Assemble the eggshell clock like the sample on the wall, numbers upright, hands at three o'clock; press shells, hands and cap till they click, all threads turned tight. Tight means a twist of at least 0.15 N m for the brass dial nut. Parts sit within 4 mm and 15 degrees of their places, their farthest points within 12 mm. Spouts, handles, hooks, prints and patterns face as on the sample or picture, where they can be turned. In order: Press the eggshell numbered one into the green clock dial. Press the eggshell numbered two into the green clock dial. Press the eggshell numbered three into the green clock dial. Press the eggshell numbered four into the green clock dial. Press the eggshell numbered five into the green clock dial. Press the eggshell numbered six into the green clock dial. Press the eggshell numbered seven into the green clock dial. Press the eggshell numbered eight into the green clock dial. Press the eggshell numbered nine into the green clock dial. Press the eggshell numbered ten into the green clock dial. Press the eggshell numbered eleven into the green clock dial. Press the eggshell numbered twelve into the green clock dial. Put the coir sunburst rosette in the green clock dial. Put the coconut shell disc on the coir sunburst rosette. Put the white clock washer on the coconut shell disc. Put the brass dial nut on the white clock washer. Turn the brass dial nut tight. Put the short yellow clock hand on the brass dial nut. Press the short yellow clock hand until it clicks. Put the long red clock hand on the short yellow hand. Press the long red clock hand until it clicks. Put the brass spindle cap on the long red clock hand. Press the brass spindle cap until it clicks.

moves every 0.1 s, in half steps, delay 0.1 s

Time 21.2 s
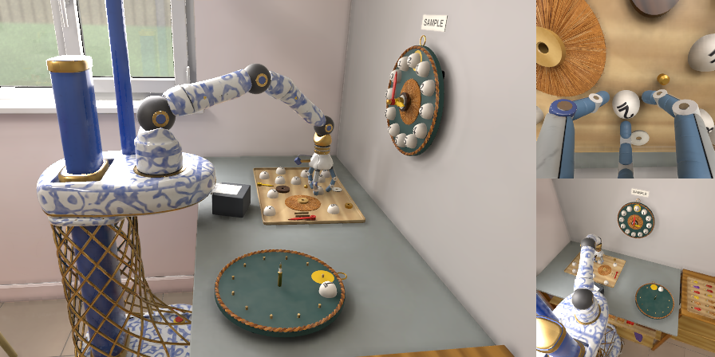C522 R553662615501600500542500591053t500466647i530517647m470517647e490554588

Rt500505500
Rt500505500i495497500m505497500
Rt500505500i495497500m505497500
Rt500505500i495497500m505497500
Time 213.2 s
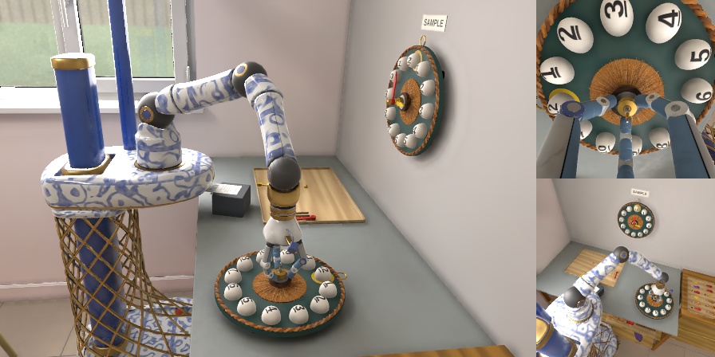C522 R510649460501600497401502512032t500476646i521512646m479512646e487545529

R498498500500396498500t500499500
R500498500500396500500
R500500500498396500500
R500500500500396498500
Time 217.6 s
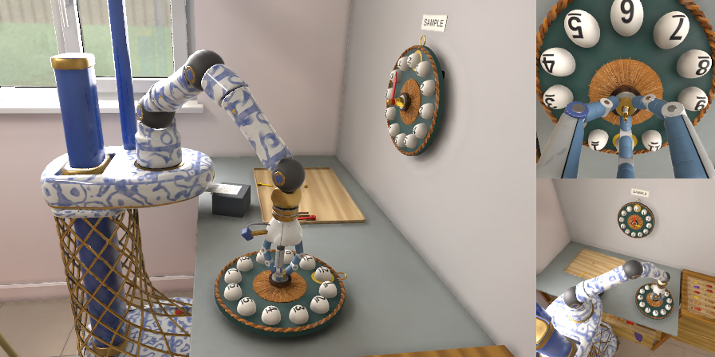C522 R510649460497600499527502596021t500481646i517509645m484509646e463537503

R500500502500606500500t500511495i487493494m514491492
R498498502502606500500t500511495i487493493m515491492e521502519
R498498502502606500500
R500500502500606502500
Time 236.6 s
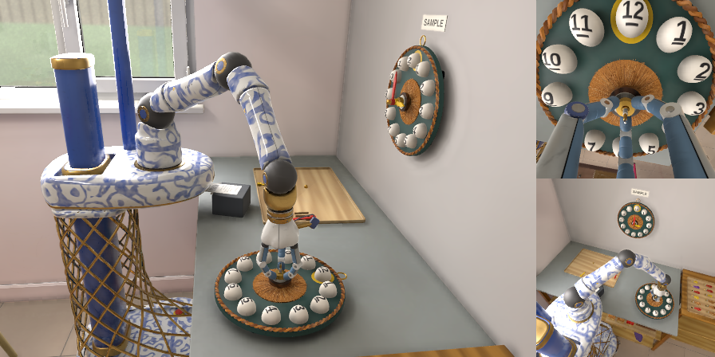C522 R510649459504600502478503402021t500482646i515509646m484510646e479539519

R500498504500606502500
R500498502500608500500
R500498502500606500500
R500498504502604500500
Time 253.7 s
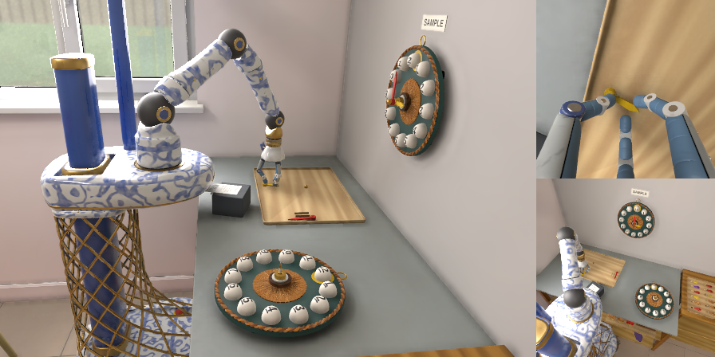C522 R508660629499600500600501495029t500476647i519511646m481511646e470529606

R502490498t500503499
R490486500t500501500
R480488501
R476494501t500499500
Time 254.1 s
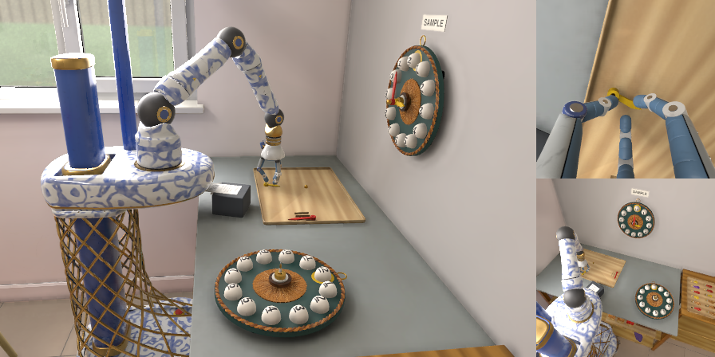C522 R506658629500600500600500495027t500479646i519511646m481511646e468527605

R476500501t500499500
R486502500
R496500500
hold
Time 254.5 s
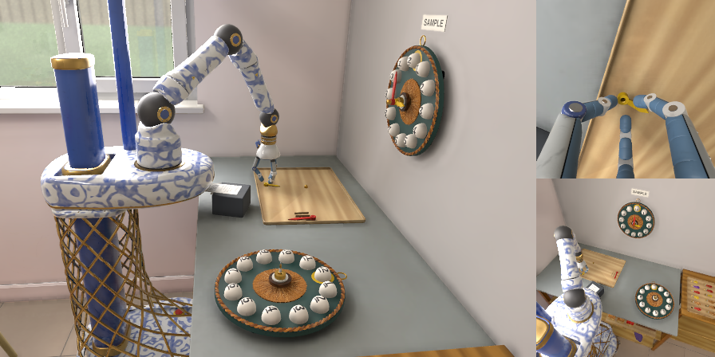C522 R503658629500600500600500495028t500478646i519511646m481511646e467526606

hold
R494504502
R490508502
R492514500
R498518500
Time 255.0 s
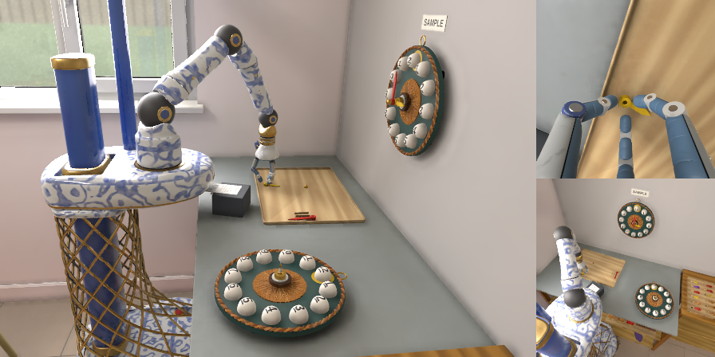C522 R502659629500600500600500495028t500478646i519511646m481511646e467526607

R500516500
R500512500
hold
hold
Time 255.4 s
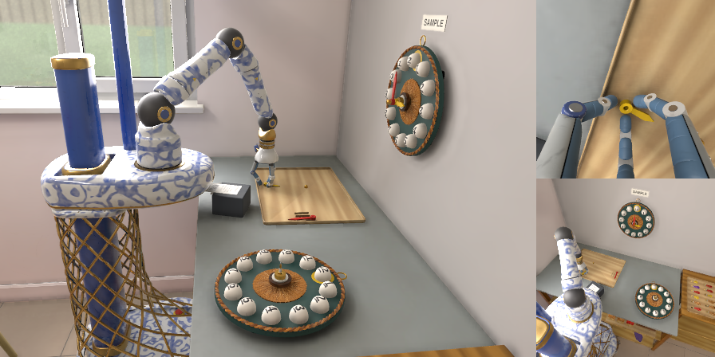C522 R502662629500600500600500495028t500478646i519511646m481511646e468529608

hold
R500500500t500503500i498499500m502499500
Rt500505500i496498500m504498500
hold
Rt500505500i496498500m504498500
Rt500505500i496498500m504498500
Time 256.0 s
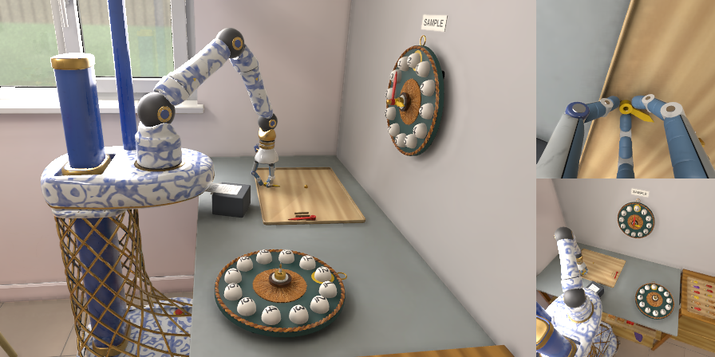C522 R502662629500600500600500495021t500482646i516509646m484510646e468529608

Rt500505500i496498500m504498500
Rt500501500i499500500m500499500
Rt500503498i495497497m504497497
Rt500506496i491495495m509495495
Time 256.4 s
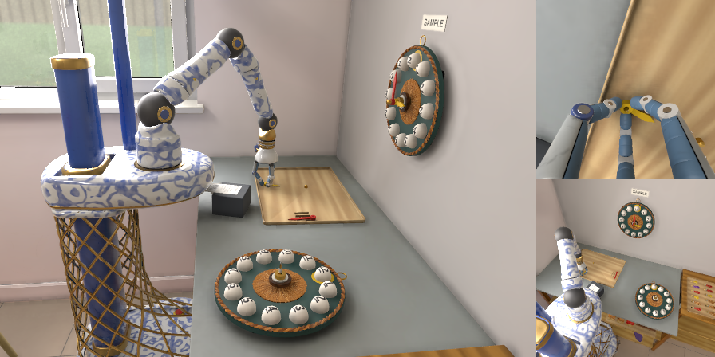C522 R502662629500600500600500495016t500485647i514508647m485509647e468529608

hold
R500496498i493495496m508496496
R500476494500508500500
R501456484500514500500
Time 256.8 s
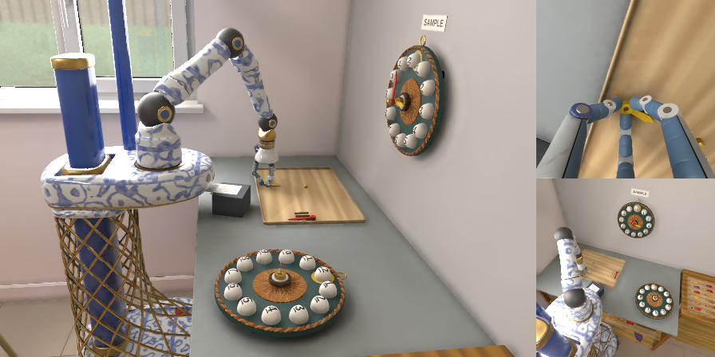C522 R502662629500600500600500494014t500486646i513507646m487508646e467527607

R503448456500516500500i492496496
R504448428500518500500
R505450412500518500500
R507454406498516500500
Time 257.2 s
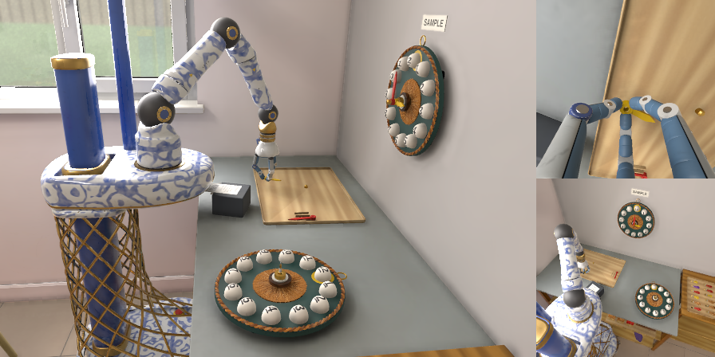C522 R502650617501600500598499481014t500486646i513507646m487508646e464516597

R507458406498516500500
R505460406498518500500
R505466404498518500500
R505474402498518502500
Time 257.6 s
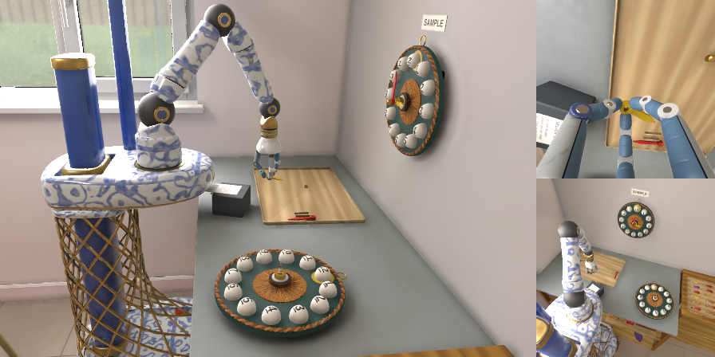C522 R503641596501600500595499468014t500486646i513507646m487508646e461508584

R507484398498518502500
R509494398498516500500
R507496398498516500500
R507496396498518500500
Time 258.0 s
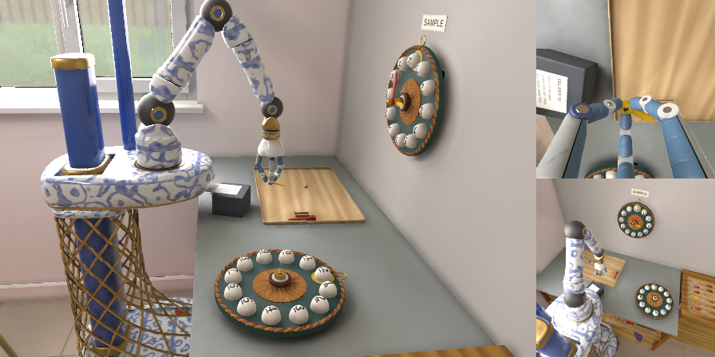C522 R505638577501600499591499458014t500486646i513507646m487508646e461506576

R507496396498518500500
R507498398498516498500
R507498398498516498500
R505496396498518500500
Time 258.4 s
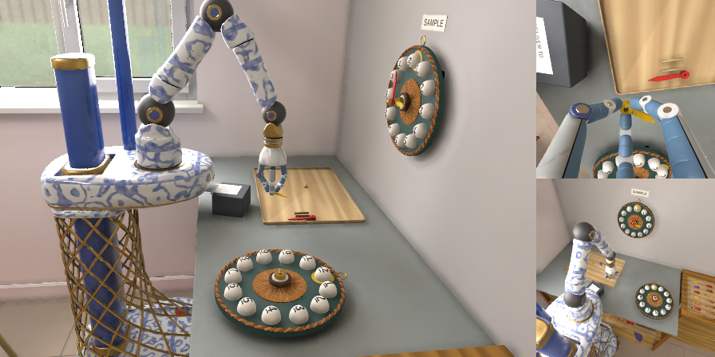C522 R506637554501600499584499446014t500486646i513507646m487508646e463506565

R505496396498518500500
R507496398498518500500
R507496398498518500500
R505496398498516498500
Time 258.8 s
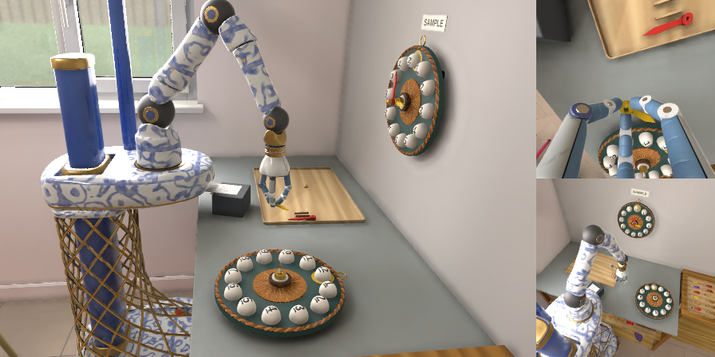C522 R507637528500600498575498434014t500486646i513507646m487508646e465508552

R507496398498516498500e513516460
R507496396500518500500e517522459
R507496398500518498500
R505496398498516498500
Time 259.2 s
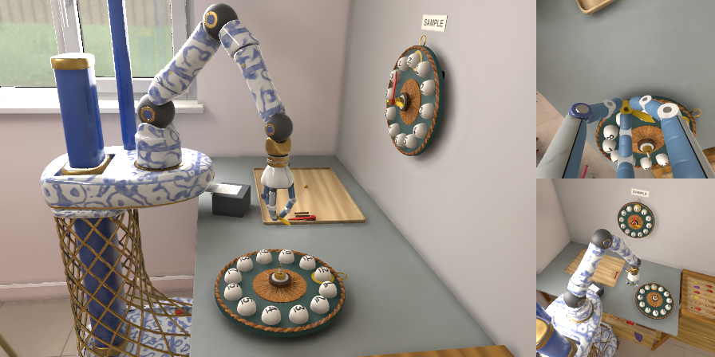C522 R508636508501600498567498426014t500486646i513507646m487508646e468512545

R505496398498516498500
R507496398498518498500
R507496398498518500500
R505496398498516500500
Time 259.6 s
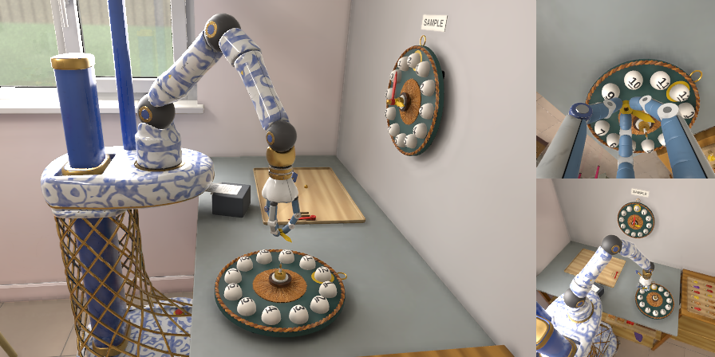C522 R510635482501600497555497416014t500486646i513507646m487508646e471520531

R505498410498516498500
R504498424498518498500
R502498444498518498500
R503498466500516498500
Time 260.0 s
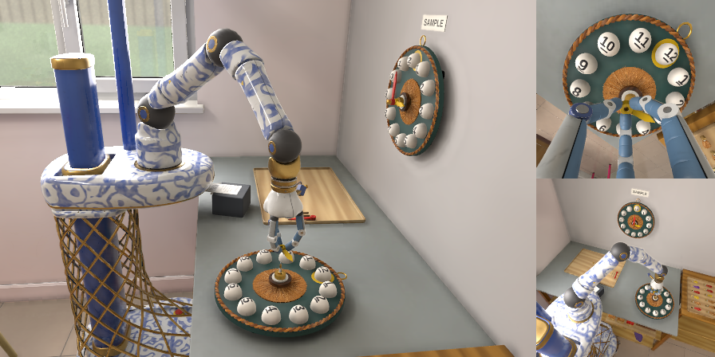C522 R510634464501600497545497411014t500486646i513507646m487508646e472526523

R501498484
R500500496498502498500
hold
hold
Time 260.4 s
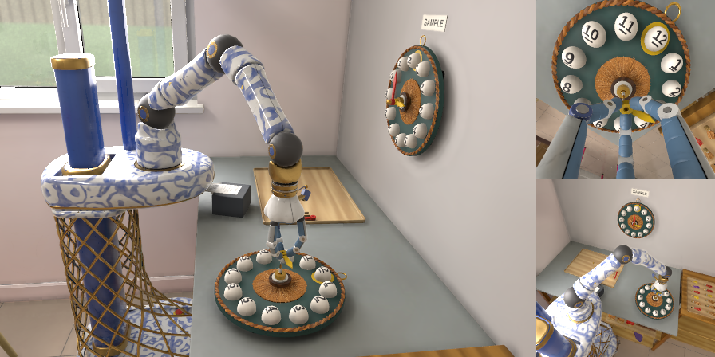C522 R511634460502600496538496408014t500486646i513507646m487508646e473529521

R496510500
R492522500
R494522500500502500500
R498518502
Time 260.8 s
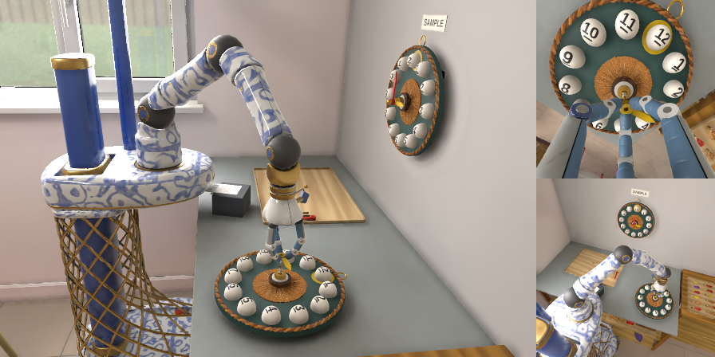C522 R510637460502600496538496408014t500486646i513507646m487508646e473530520

R500516502
R500514500
R500514500
R500514500
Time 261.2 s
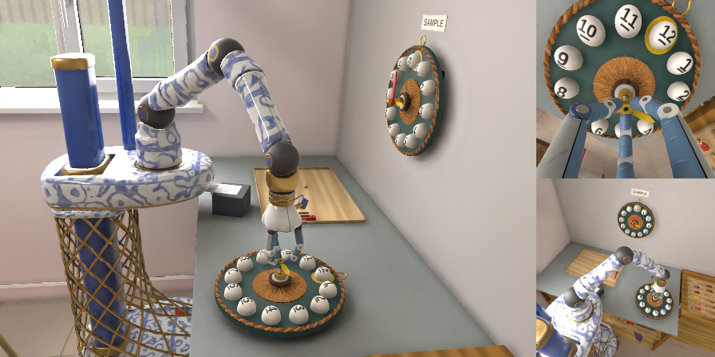C522 R510641460502600496537496407014t500486646i513507646m487508646e474531519

R500514500
R498514500
R498514500
R500512500
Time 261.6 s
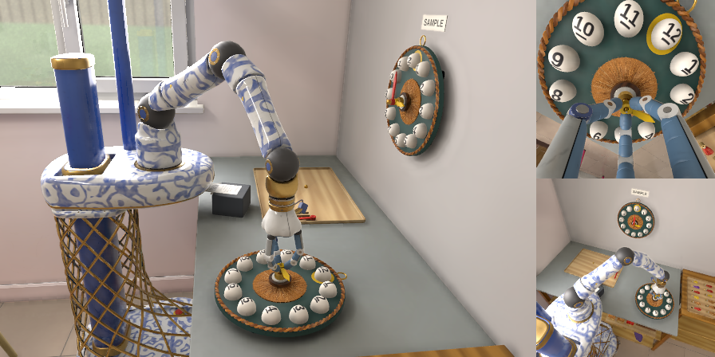C522 R509644460502600496537496407014t500486646i513507646m487508646e474533519

R500506500
hold
hold
Rt500502499i496498498m503498499
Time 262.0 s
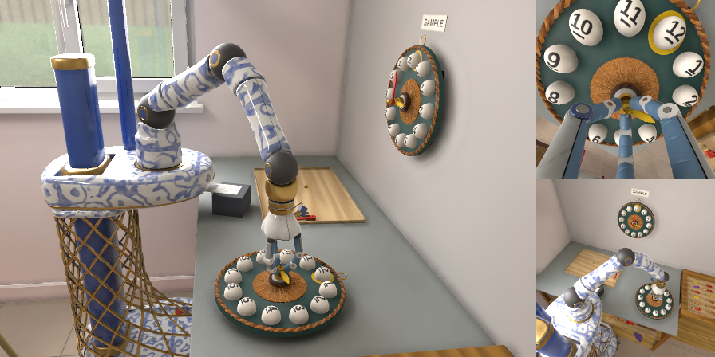C522 R509645460502600496537496407016t500485646i514508646m486508646e475534518

Rt500499500i499500500m501500500
Ri501500500m499501500
Rt500499500i501501500m499501500
Rt500498500i502501500m498501500
Rt500497500i502502500m498501500
Rt500497500i503502500m497501500
Rt500497500m498501500
Rt500497500i502501500
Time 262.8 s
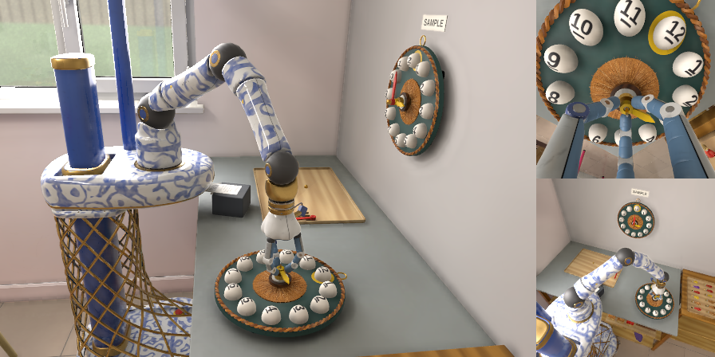C522 R509645460502600496537496407022t500481646i517510646m483510646e475534518

Rm499501500
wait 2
R500496500502500502500
R502490496506500504500
R502488496508500504500
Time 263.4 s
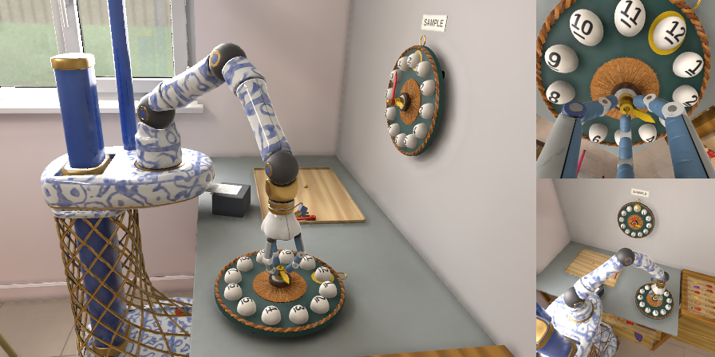C522 R509645460501600497538496407026t500479646i518510647m482511646e475534518

R500494498
hold
hold
hold
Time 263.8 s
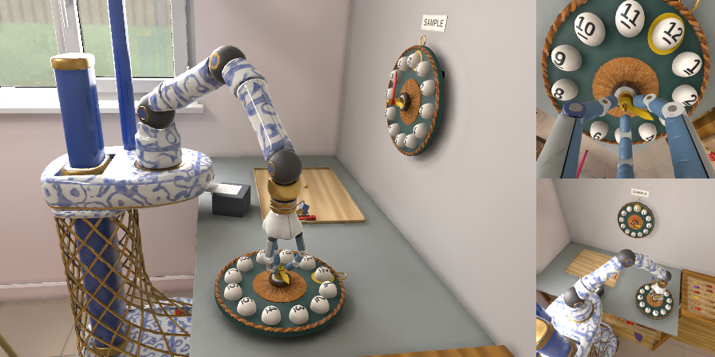C522 R510644459500600500538500407026t500479646i518510647m482511646e475535517

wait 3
Rt500504500i496498500m504498500
hold
Rt500504500i496498500m504498500
Rt500504500i496497500m504497500
Rt500504500i496497500m504497500
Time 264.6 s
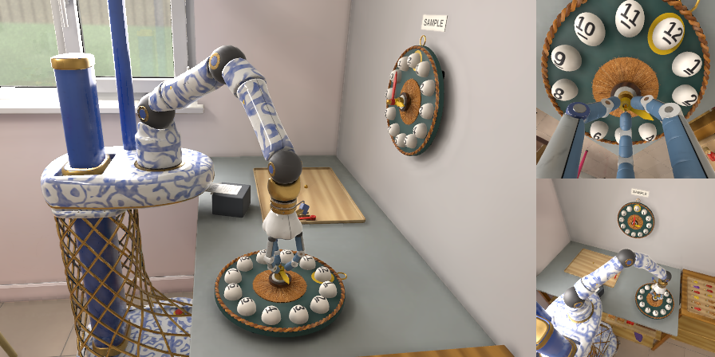C522 R510644459500600500538500407017t500484646i514508647m486508646e475535517

Rt500504500i496497500m504497500
Rt500504500i495497500m504498500
Rt500503498i494497497m506497497
Rt500504497i492496495m507496495
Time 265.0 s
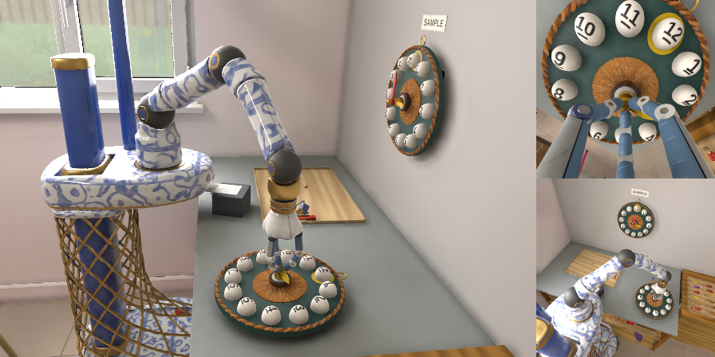C522 R510643459500600500538500407010t500487647i511506648m489506647e475535517

Rt500505498i492495495m508495496
Rt500504499i492496496m508496496
R498502500t500505499i491496496m509496496
Rt500505498i490495495m510495495
Rt500506497i489494494m511494494
Rt500507496i488494493m512494493
R500504500500496500500t500508496i487493492m513493492
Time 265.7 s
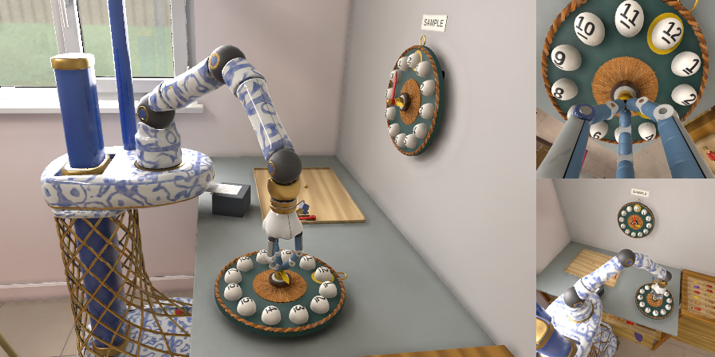C522 R510643459500600500538500407004t500490645i509505646m491505646e475535517

R500506500500492500500i486493492m514493492
R500508500500492500500t500510495i485492491m515492491
R498514500i484491490m516492490
R498520500t500511494i483491489m517491489
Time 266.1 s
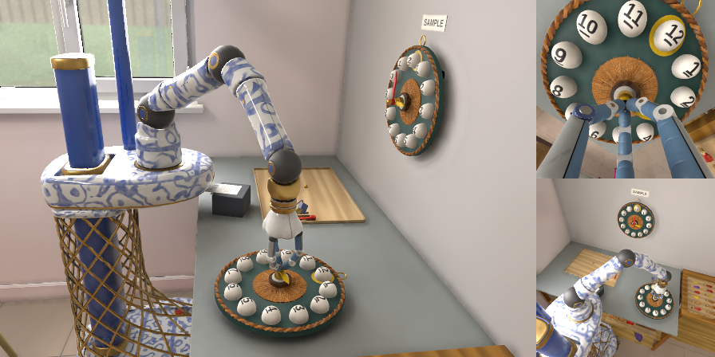C522 R510643459500600500542500409004t500490645i509504646m490504646e474535517

R498524502t500512493i482490488m518491488
R498526502t500513493i481490487m519490488
Rt500514492i480489486m520490486
Ri479489486m521489486
Rt500515491i478488484m522488485
Rt500516491m523488484
R498522502t500514492i480489486m520489486
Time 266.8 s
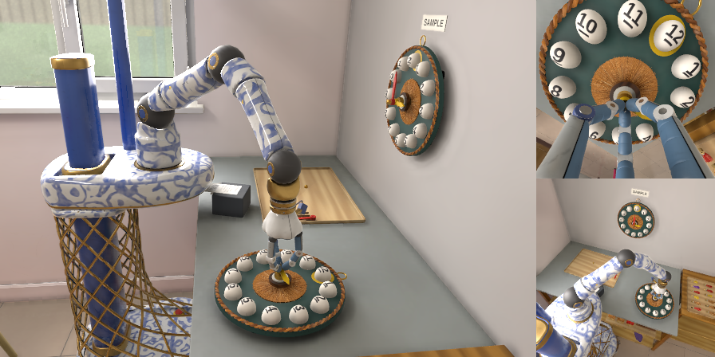C522 R510644459501600499542499409004t500490645i509505646m490504646e474535517

R498514502t500504497i491496494m509496494
R498508502t500492500i505503499m496504499
R498504502t500488502i510506501m491507501
R498488502500494502500t500486503i512507502m489507502
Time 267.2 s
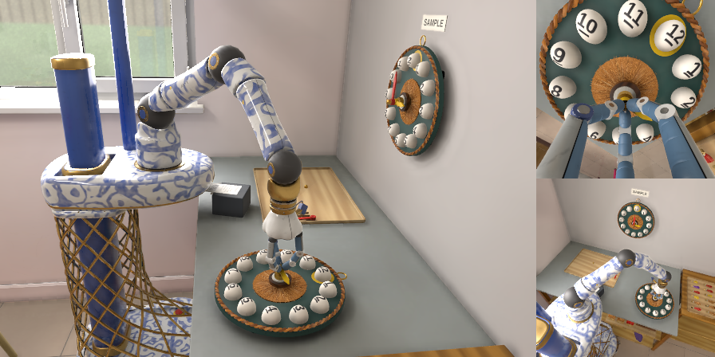C522 R509644459500600500542500409012t500484645i511506645m488507645e474535517

R500464504500482500500t500492502i511507502
R507452522500470500500t500498500i504503501m497502501
R518456553500460500500i500501500
R529472579500452500500t500501500i498499500
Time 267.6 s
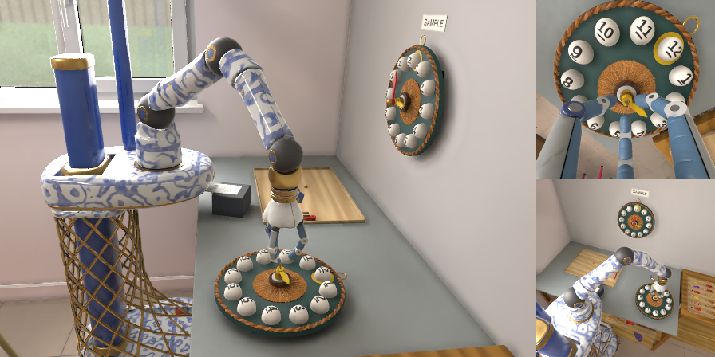C522 R511635465500600500560500420030t500477647i520512647m480512647e472528521

R531492593500446500500
R531510595500444502500
R531518597500442502500
R531518595502444500500
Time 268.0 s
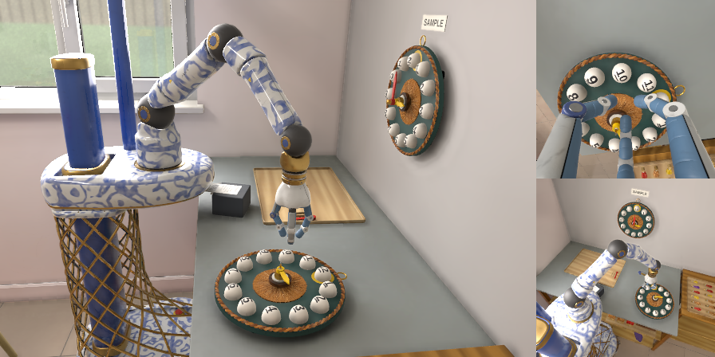C522 R518636486500600499588500453028t500478647i519511647m481512647e473522530

R531518595502444500500
R531520595500444500500
R531520597500444500500
R529518595502444500500
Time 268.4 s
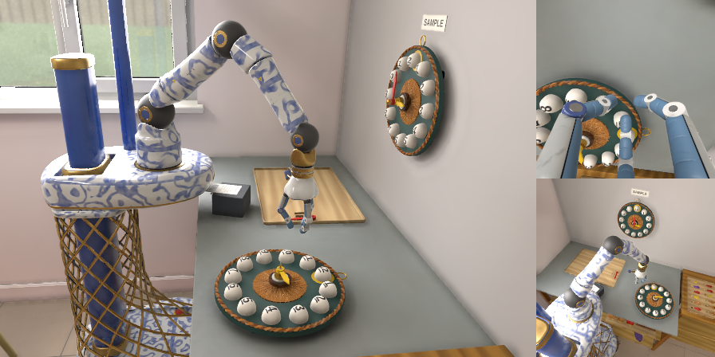C522 R525640505500600499599500489028t500478647i519511647m481512647e474521535

R529518595502444500500
R531520597500444500500
R533520597500444500500
R531520597500444500500
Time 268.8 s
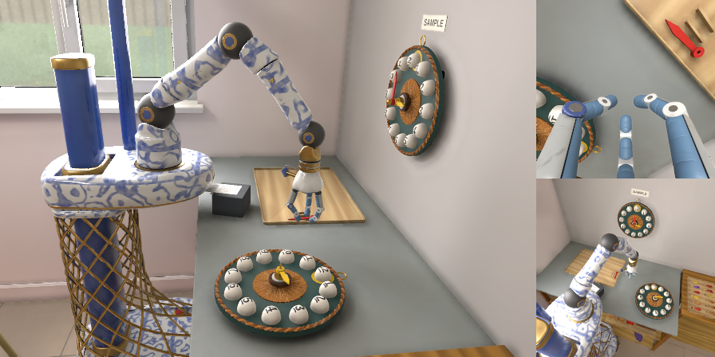C522 R532645529500600500593501538028t500478647i519511647m481512647e479523544

R531520595500446500500
R531520595502444500500
R531520595502444500500
R527516589500448498500
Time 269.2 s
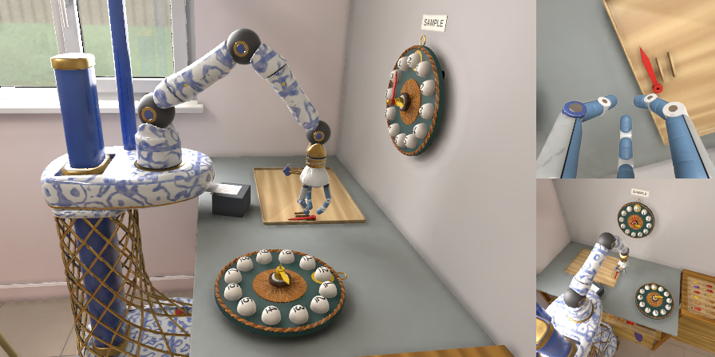C522 R540650550499600500568501573028t500478647i519511647m481512647e484528552

R524514579500450498500
R520512561502456500500
R513508542502466500500
R507506522500478498500
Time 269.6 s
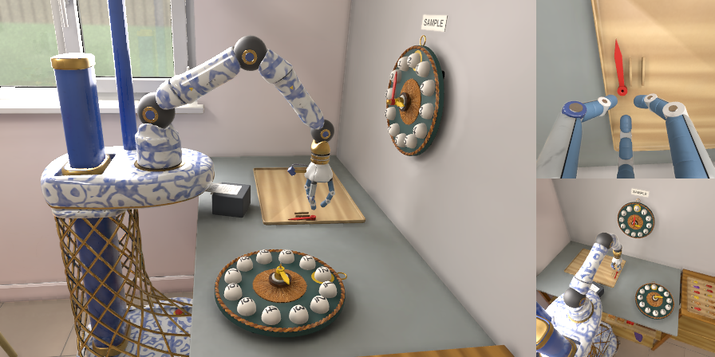C522 R544652564499600500540500592028t500478647i519511647m481512647e487532556

R502502510500490498500
R500500502500498500500
hold
hold
R498518500
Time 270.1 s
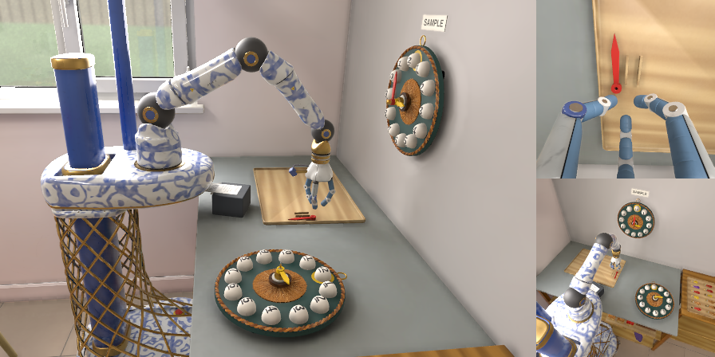C522 R544653565500600500536500593028t500478647i519511647m481512647e488532557

R496536502
R496538502
R498526500
R500514500
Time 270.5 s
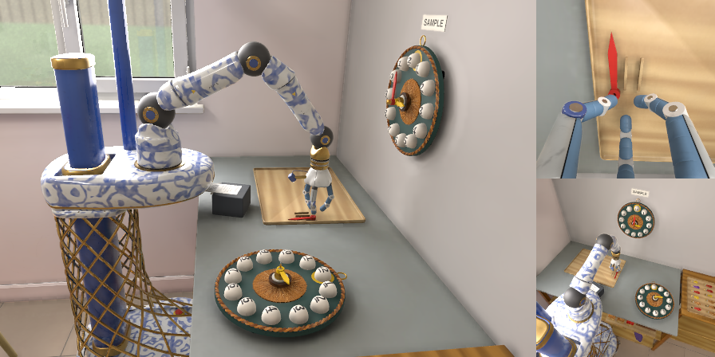C522 R544659566500600500536500593028t500478647i519511647m481512647e490536557

R500504500
hold
hold
R502502506
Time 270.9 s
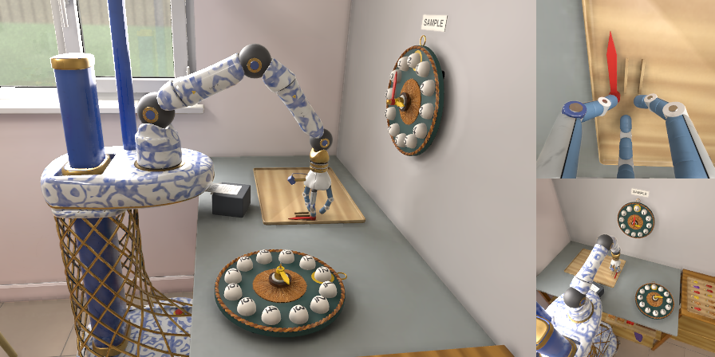C522 R544660566500600499536501593028t500478647i519511647m481512647e490537557

R504500512
R507500520
R509500524
R509500524
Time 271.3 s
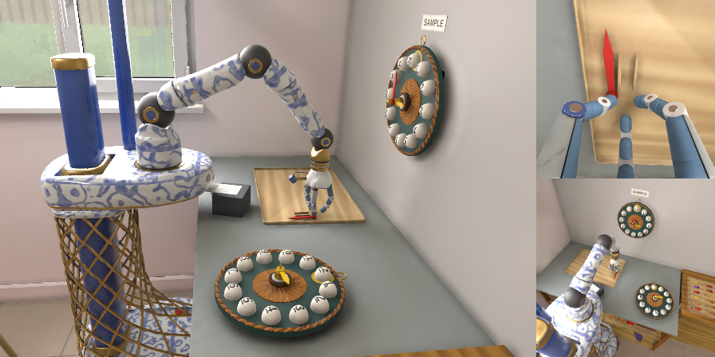C522 R545660569500600500536501593029t500477647i519511647m481512647e491538559

R509500522
R504500516
R502500510t500501499
R502494504
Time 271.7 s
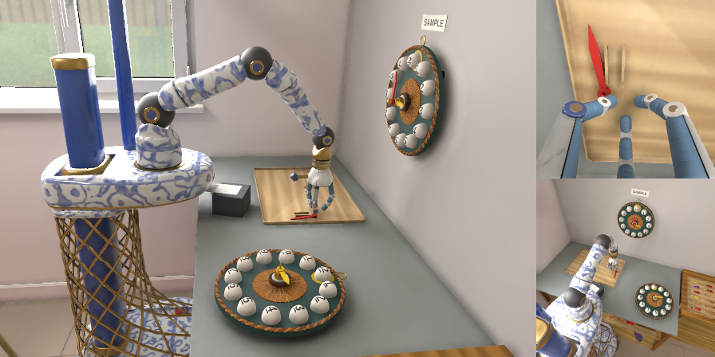C522 R546660573500600500536500593028t500478647i519511647m481512647e491539561

R500488500
R496486490
R493490480t500499501
R491496476
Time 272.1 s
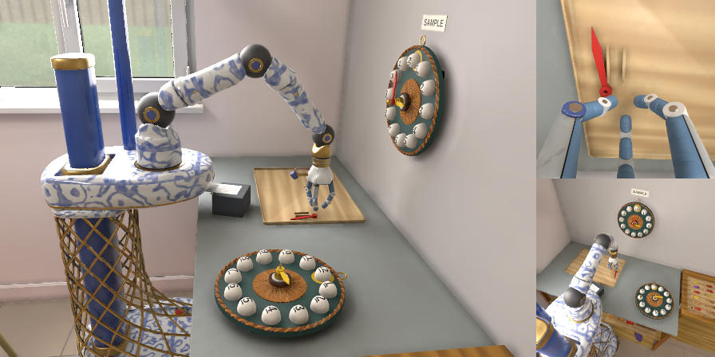C522 R546658572500600500536500593028t500479646i519511647m481512647e490537561

R491500478
R496500488
R498500496
hold
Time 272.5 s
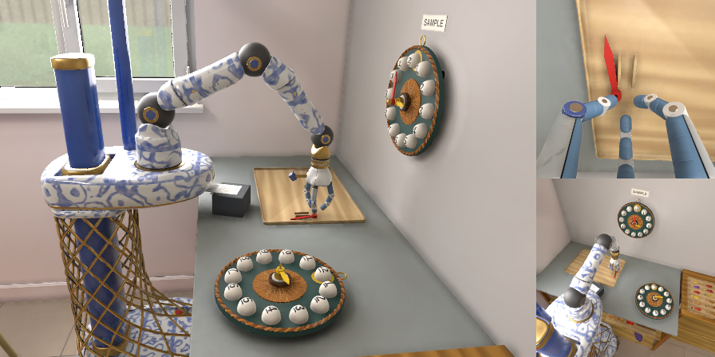C522 R545658568500600500536500593028t500478647i519511647m481512647e490536558

hold
R500486500
R500474502500498500500
R500474504500488500500
R500480506500478500500
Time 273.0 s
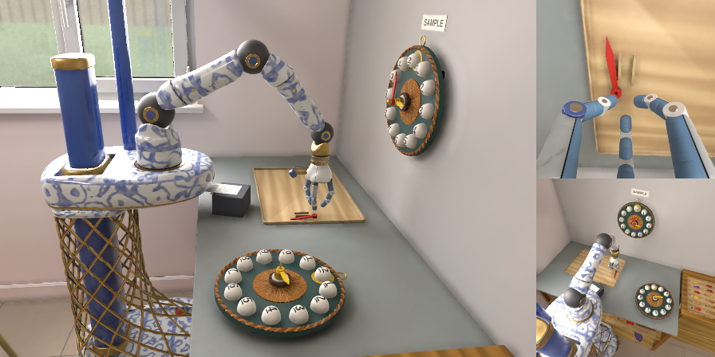C522 R544654568500600500534500594028t500478647i519511647m481512647e489534558

R500490504500484500500
hold
hold
R500520500
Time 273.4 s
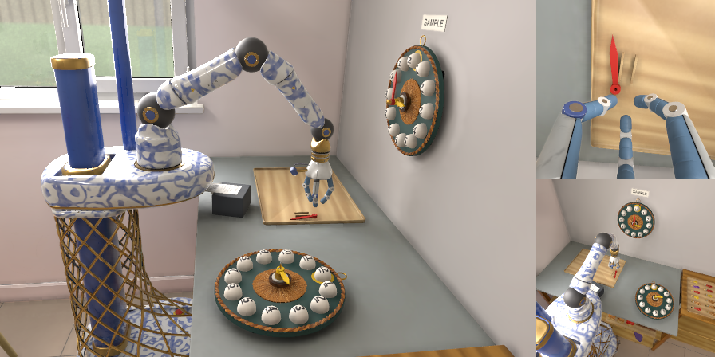C522 R545652569500600500526500597028t500478647i519511647m481512647e488532558

R500540500
R500538500
R500528500
R500514500
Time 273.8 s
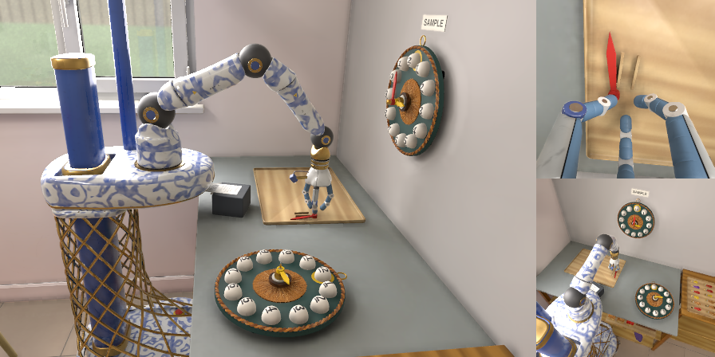C522 R545659569500600500526500597028t500478647i519511647m481512647e490537558

hold
hold
R500502506
R502502510
R503502516
